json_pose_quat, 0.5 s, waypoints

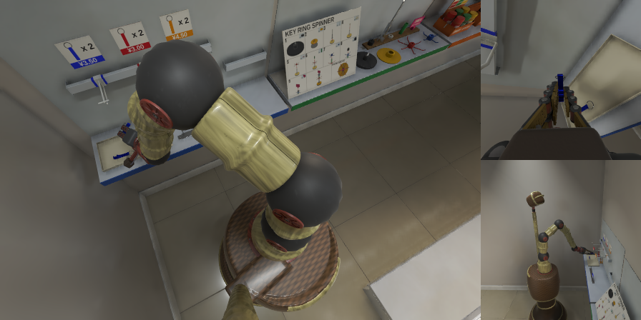R 668 219 128, 86 20 -46, -34 -44 -83, 11. Base. Camera 26 155 826, 36 -28 -89, -61 -79 0
{"arm": {"position": [0.668, 0.219, 0.128], "rotation": [0.340, -0.755, 0.403, -0.390], "gripper": 0.011}, "base": [0.000, 0.000, 0.000]}

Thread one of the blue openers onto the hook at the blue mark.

{"arm": {"position": [0.648, 0.253, 0.197], "rotation": [0.508, -0.445, 0.579, -0.457], "gripper": 0.000}}
